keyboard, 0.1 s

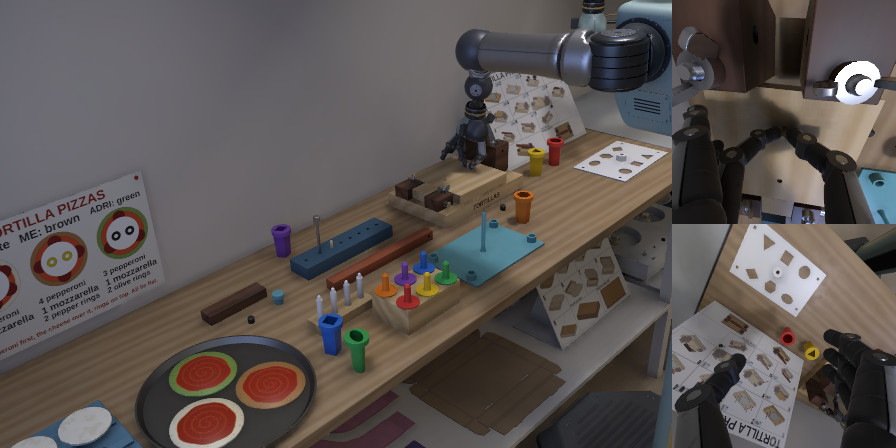R 692 628 2079, 0 100 0, -14 0 -99, 90, tips 0 -54 145, 23 53 146, 0 53 146, -23 53 147. L 322 856 1932, -9 99 5, 65 10 -75, 5, tips 0 12 144, 23 -89 140, 0 -11 147, -23 -80 145. Base. Camera 949, -4 47 88, 100 8 0

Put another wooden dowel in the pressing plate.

-
